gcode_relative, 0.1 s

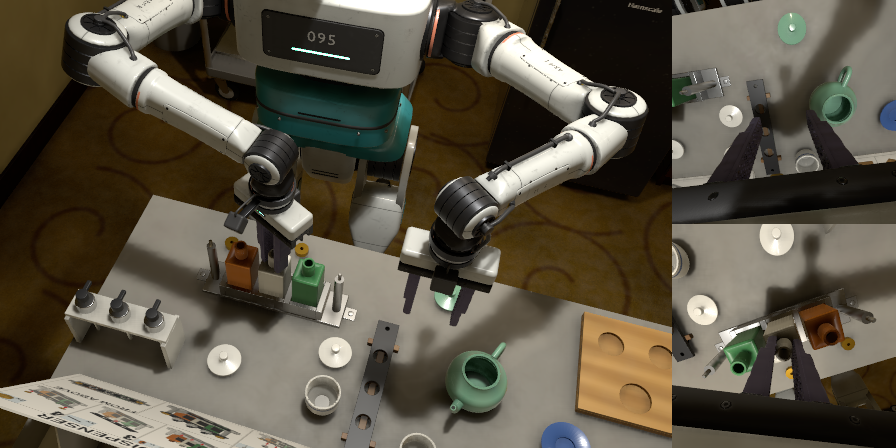R 430 -9 121, 0 0 -100, -52 -86 0, 21. L 500 260 182, 0 0 -100, 6 100 0, 61. Base. Camera 1049 179 1110, -58 -8 -81, -21 98 5

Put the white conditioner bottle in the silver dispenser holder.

T1 G91 G1 X0.0 Y0.0 Z0.0 A0.0 B0.0 C0.0 S48.1
